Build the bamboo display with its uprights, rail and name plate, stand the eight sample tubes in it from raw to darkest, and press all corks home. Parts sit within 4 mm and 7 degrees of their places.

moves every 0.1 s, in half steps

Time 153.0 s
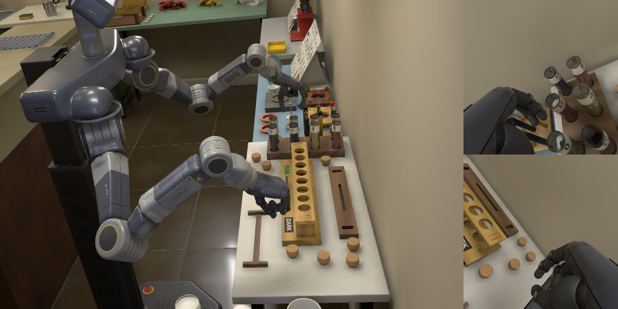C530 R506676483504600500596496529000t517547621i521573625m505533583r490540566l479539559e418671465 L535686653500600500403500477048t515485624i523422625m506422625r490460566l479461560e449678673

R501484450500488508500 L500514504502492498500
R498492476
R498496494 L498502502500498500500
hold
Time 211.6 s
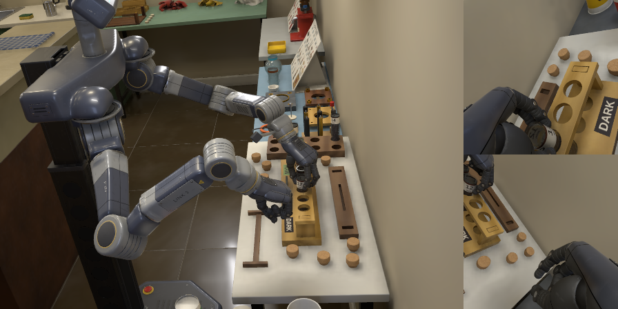C530 R506675476500600500594500534000t517547621i521573625m505533583r490540566l479539559e419666462 L530700550501600499427502568025t515475625i525437626m506434625r490457556l478458551e474666637

Lt500502500i500498500m500498500
L498496502t500502500i500497500m500497500
Lt500503500i500496500m500496500
L498490502t500507500i500489500m500492500r500501502l500501501
L498468502t500509500i499487499m500490500r500503503l501503503
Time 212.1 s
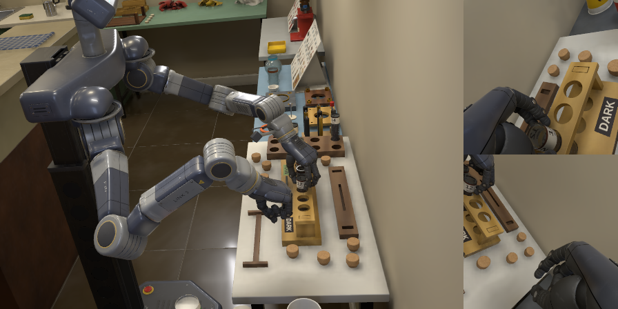C530 R506675476500600500594500534000t517547621i521573625m505533583r490540566l479539559e419666462 L530699550501600499427501568034t515479625i525431626m506430626r490457556l478458551e475666637

L498442502t500506500i499490499r500502506l500501504
L498424506500492500500t500502500m501496500r500501504l500501503e518460496
L502416514500484500500i500499500r500500503l500499504e520454498
L513424540500478500500r500500502l501501504
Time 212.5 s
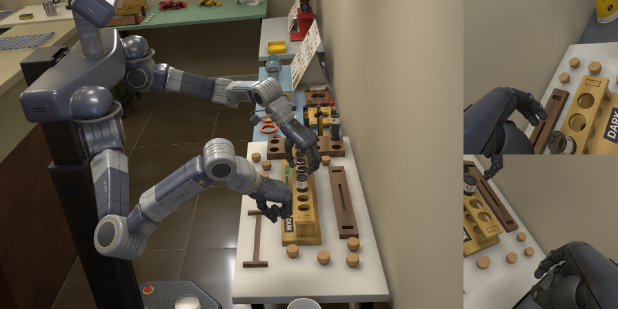C530 R506675476500600500594500534000t517547621i521573625m505533583r490540566l479539559e419666462 L531684551501600499423502563048t515485625i524421625m506422626r490460561l478460555e478658636

L525444568500476502500r500500502l501501504
L534472587500474502500r500500502
L538496597500474500500r500500502
L540508601500474500500r500500502e489504550
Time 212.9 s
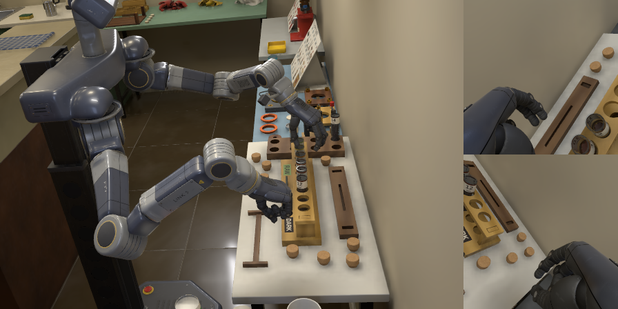C530 R506675477500600500594500534000t517547621i521573625m505533583r490540566l479539559e419666462 L538677569501600499412501547048t515485625i524421625m507422626r490460564l479461559e477656645

L540510599502474500500r500500502
L538508599502474500500
L538510599500474500500
L538510601500474500500
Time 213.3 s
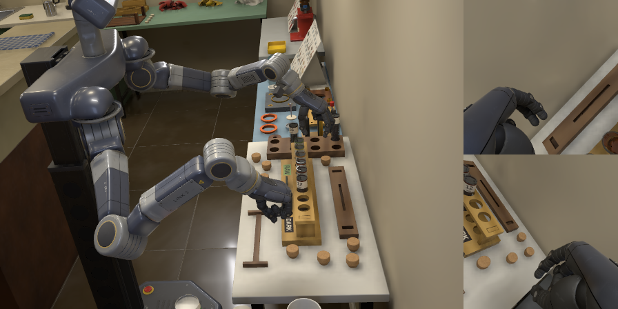C530 R506675476500600500594500534000t517547621i521573625m505533583r490540566l479539559e419666462 L547680591501600499404501528048t515485625i524421625m507422626r490460566l479461559e474658654

L538510599500474500500e489496532
L540510599500474500500
L540508599502474500500
L538508599502474500500
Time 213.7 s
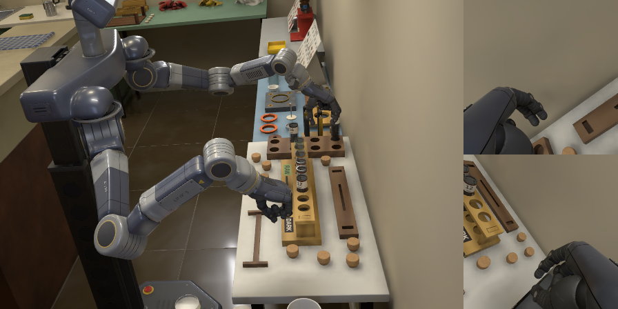C530 R506675477500600500594500534000t517547621i521573625m505533583r490540566l479539559e419666462 L556682612500600499400500509048t515485625i524421625m507422626r490460566l479461559e472658661

L538508599500474500500
L538510599500474500500e498486516
L538510599500474498500
L538510595502474498500
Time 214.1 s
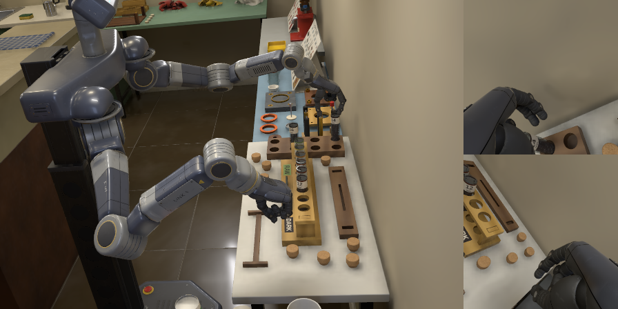C530 R506675477500600500594500534000t517547621i521573625m505533583r490540566l479539559e419666462 L565684634500600499401500489048t515485625i524421625m507422626r490460566l479461559e471655664

L534510589502476500500
L525514566500480500500
L515518542500486498500
L506512518
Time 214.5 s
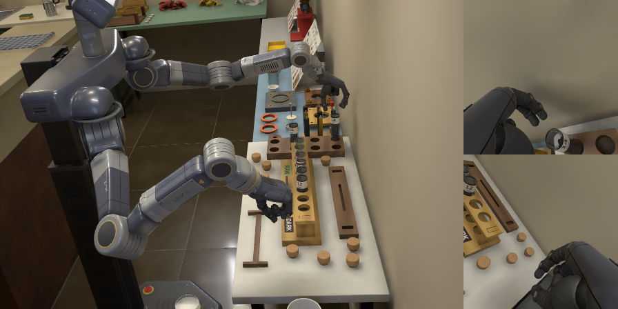C530 R506675477500600500594500534000t517547621i521573625m505533583r490540566l479539559e419666462 L572688649500600499404500474048t515485625i524421625m507422626r490460566l479461559e472653664

hold
hold
hold
hold
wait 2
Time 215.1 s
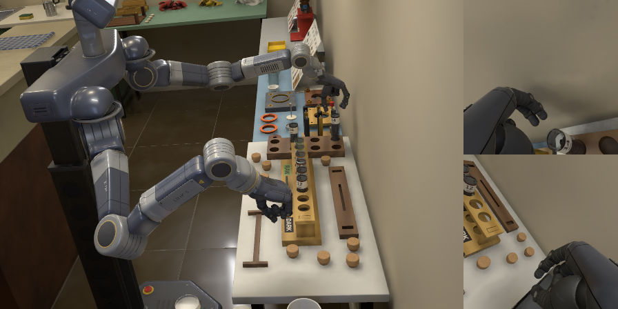C530 R506675477500600500594500534000t517547621i521573625m505533583r490540566l479539559e419666462 L572689650500600500404500473048t515485625i524421625m507422626r490460566l479461559e472654664

L496498498
hold
hold
hold
L500518502t500494500i500505500m500506500
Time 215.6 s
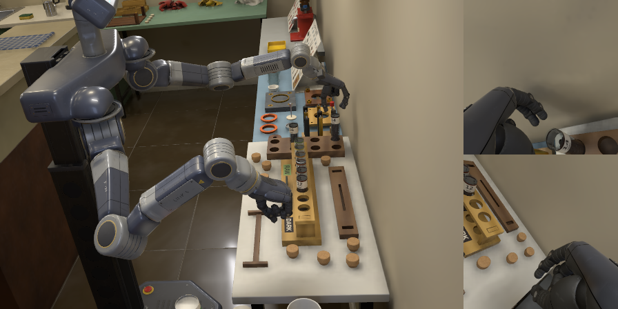C530 R506675477500600500594500534000t517547621i521573625m505533583r490540566l479539559e419666462 L572688649500600500404500473048t515485625i524421625m507422626r490460566l479461559e472654664

L500538500
L500546500i500505500m500506500
L502544500t500495500i500505500m500506500e500510492
L500538500t500495500i500506500m500506500
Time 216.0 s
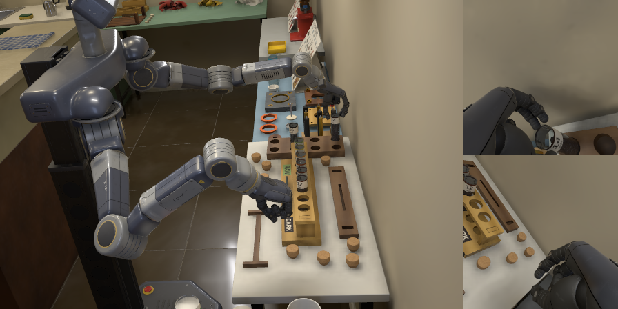C530 R506675477500600500594500534000t517547621i521573625m505533583r490540566l479539559e419666462 L573698649500600500404500473036t515479625i524427626m507429626r490460566l479461559e471657663

L498526500500500500500t500495500i500506500m500506500
L498512502t500494500i500506500m500506500
Lt500499500i500506500m500501500
Li500506500
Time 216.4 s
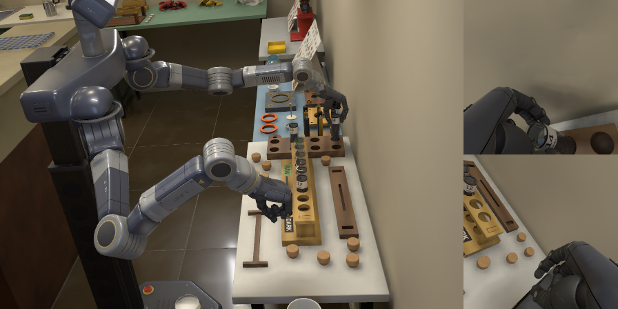C530 R506675477500600500594500534000t517547621i521573625m505533583r490540566l479539559e419666462 L573701649500600500404500473027t515476625i524434626m507434626r490460566l479461559e471658662

Lt501494498i499502499m500503498
Lt501488497i499502499m500506498r500500498l500499498
L498494502r500500497l501500497
L498468502i499504499
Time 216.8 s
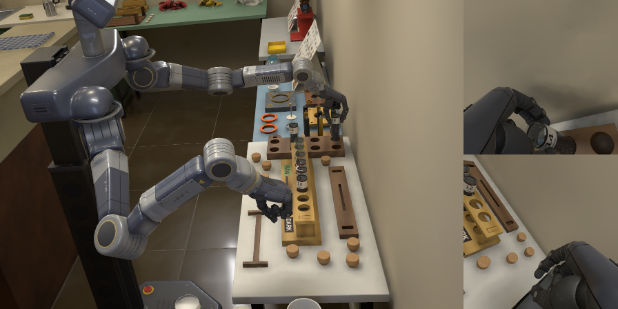C530 R506675477500600500594500534000t517547621i521573625m505533583r490540566l479539559e419666462 L573701649500600500404500473025t515474624i524434626m507434626r490460564l479461558e471658662

L496438498r500500497l501499497
L492416488502500498500r500500497l501500498
L484410474t500491498l500500498
L475420448500500496500r500500497l500500498e508474502
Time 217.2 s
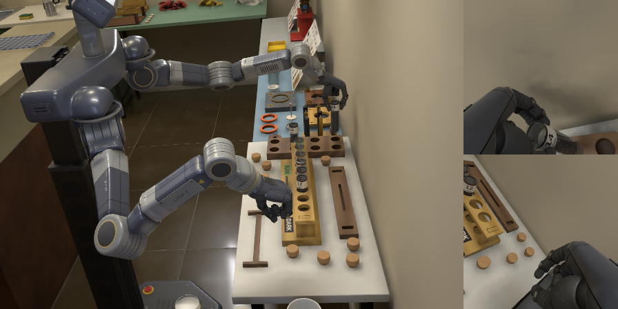C530 R506675477500600500594500534000t517547621i521573625m505533583r490540566l479539559e419666462 L571685646501600501404501473025t515474624i524434626m507434626r490460561l479461555e472653663

L465442423500500496500
L458464409502500496500t500489498i499505499m499506498r500499497l500499498
L456476403t501488497i499506498l500499498
L456480403500500496500t501487497m499507497
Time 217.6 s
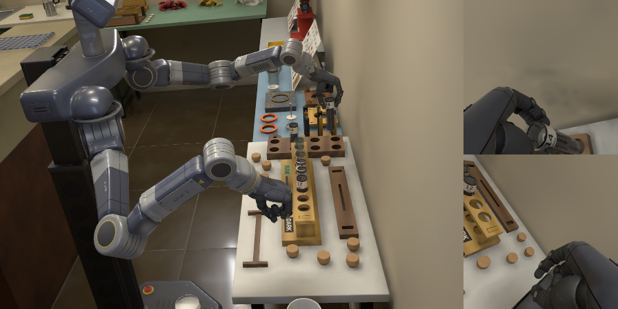C530 R506675477500600500594500534000t517547621i521573625m505533583r490540566l479539559e419666462 L563676627505600502404505473025t515474624i524434626m506434626r490459558l479460552e473652661

L456480403500500496500r500499499l500499499e515498468
L456480403502500498500l500499499e519488462
L458478403502500496500t500487497m500506498r499499499e521486454
L456480403t500489498i500505499r499499499
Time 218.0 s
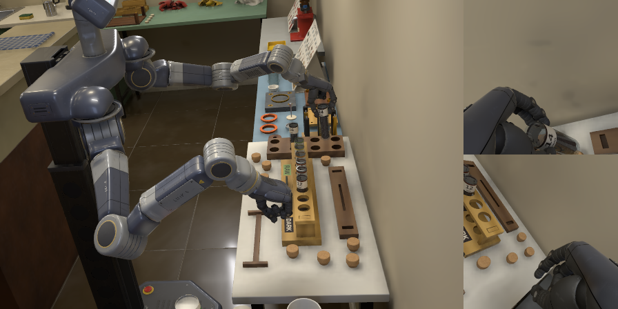C530 R506675477500600500594500534000t517547621i521573625m505533583r490540566l479539559e419666462 L554671606508600503404509473024t515474624i524434625m506435625r490458557l478459551e477651653

L456480403500500498500t500490498i500504499m501505499
L456478405500500496500t500489497r500499499
L456478405500500496500t500491498e515482436
L456480405502500496500r500499500e513478432
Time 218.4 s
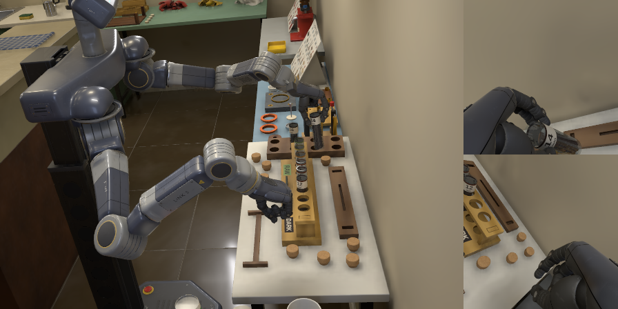C530 R506675476500600500594500534000t517547621i521573625m505533583r490540566l479539559e419666462 L546668586511599503404511473025t515474624i524434625m507434626r490458556l478458551e480649640

L456480405502500496500e509480426
L456480405500500496500e505480422
L456480405500500496500e502474418
L456478405
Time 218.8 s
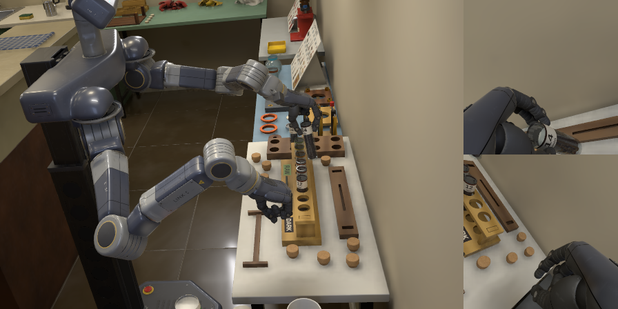C530 R506675476500600500594500534000t517547621i521573625m505533583r490540566l479539559e419666462 L536663562514599504405515473025t515474624i524434625m507434626r490457556l478458551e482644623

L456482405502502496500
L458498409
L462518417500500496500
L473550443500500494500
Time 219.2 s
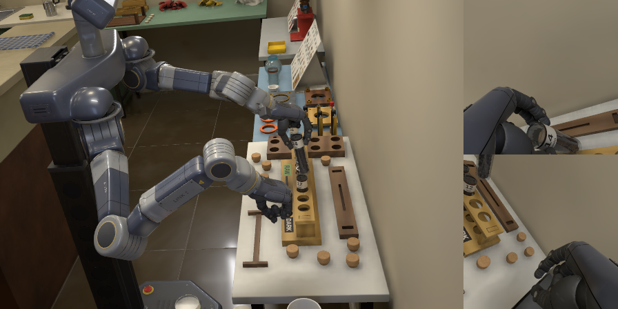C530 R506675476500600500594500534000t517547621i521573625m505533583r490540566l479539559e419666462 L527663541517598505405517473025t515474624i524434625m507434626r490457556l478458551e478641605

L485578472500500494500e486536484
L492574492e492534500
L496552502
L498526504t500490498m499506497
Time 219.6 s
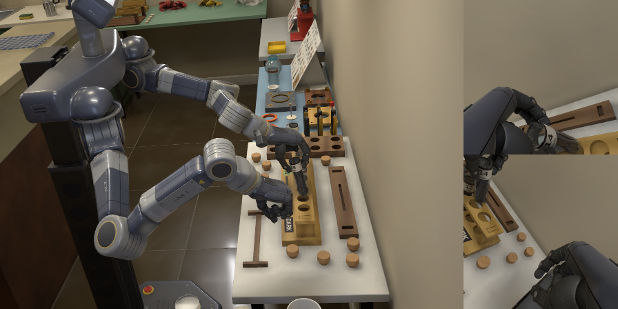C530 R506675477500600500594500534000t517547621i521573625m505533583r490540566l479539559e419666462 L525678537519598506406520473025t515474624i524434625m507434626r490457556l478458551e476648603

hold
hold
hold
hold
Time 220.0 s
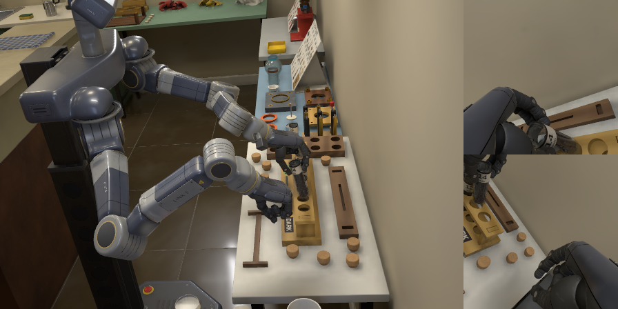C530 R506675476500600500594500534000t517547621i521573625m505533583r490540566l479539559e419666462 L525679537519598505406520473025t515474624i524434625m506435625r490457556l478458551e476649604

hold
L498498504
L498498506
hold
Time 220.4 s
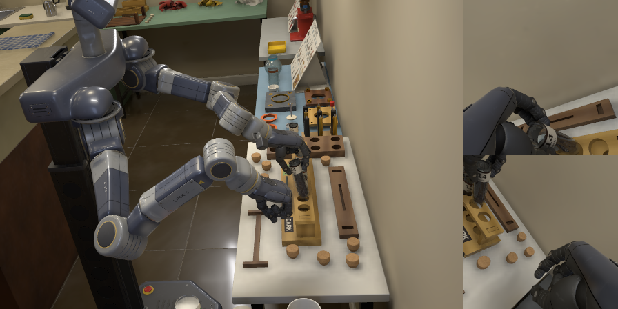C530 R506675476500600500594500534000t517547621i521573625m505533583r490540566l479539559e419666462 L526679538519598505406520473025t515474624i524434625m506435625r490457556l478458551e476649604

hold
L498498502
hold
L496500502500500498500
L492504500
L492508502
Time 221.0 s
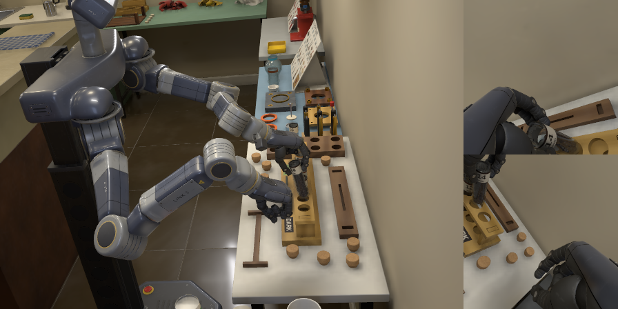C530 R506675476500600500594500534000t517547621i521573625m505533583r490540566l479539559e419666462 L525679537520598505406520473025t515474624i524434625m506435625r490457556l478458551e476650604

L496508502
L496504502
L494502502
L496502502
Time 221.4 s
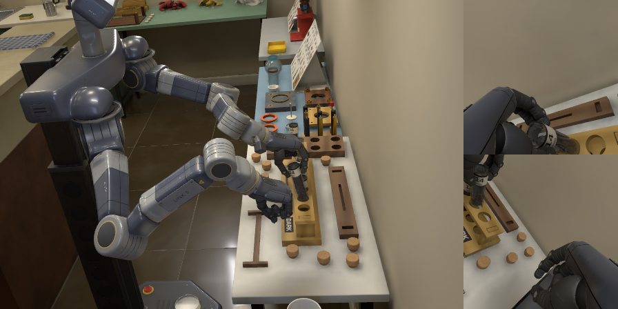C530 R506675476500600500594500534000t517547621i521573625m505533583r490540566l479539559e419666462 L524681537520598505406520474025t515474624i524434625m506435625r490457556l478458551e475650604

L500504504500500504500
L510512506498500512500
L522524508494500522500
L526536510492500524500
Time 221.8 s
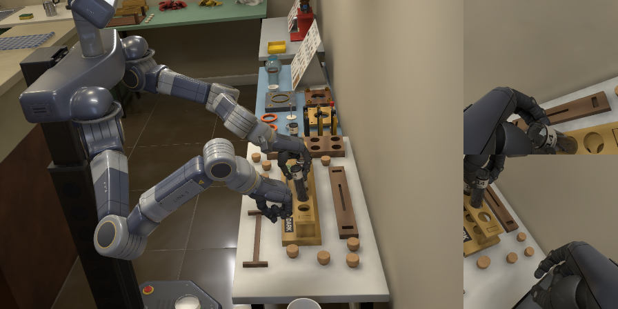C530 R506675476500600500594500534000t517547621i521573625m505533583r490540566l479539559e419666462 L527684538511599504404511473025t515474625i524434625m506435625r490457556l478458551e475651604

L522548508494500520500
L512550506496500512500t500488497i499505499
L502538502t500487497m500506498
L498524502
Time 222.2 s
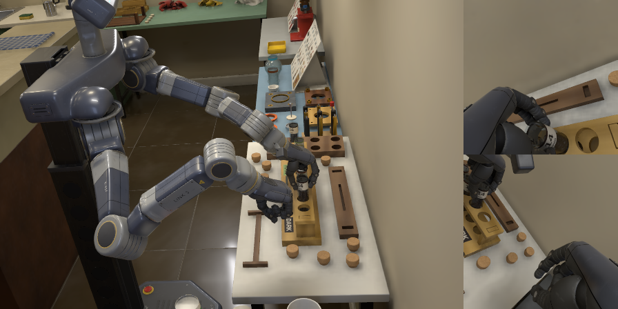C530 R506675476500600500594500534000t517547621i521573625m505533583r490540566l479539559e419666462 L530695539500600500404500473025t515474624i524434625m506435625r490457556l478458551e474654604

L498516502500500500500
L500510504i499506498
L498508502
L498510502
